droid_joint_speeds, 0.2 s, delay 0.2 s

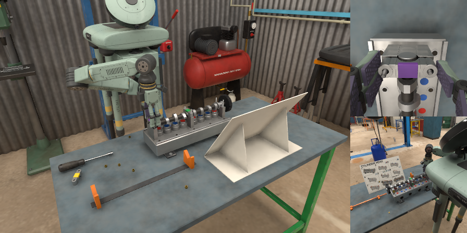R joints 88 107 -61 127 -59 101 -44, 533 -109 163, 0 0 -100, -100 1 0, 70. Torso joints 601. Base. Camera 1372 -467 652, -77 44 -47, 51 86 -3

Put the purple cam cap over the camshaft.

[0.00, -0.01, -0.01, 0.01, -0.01, -0.01, 0.00, 0.46, -0.001, 0.000, 0.000, 0.00]
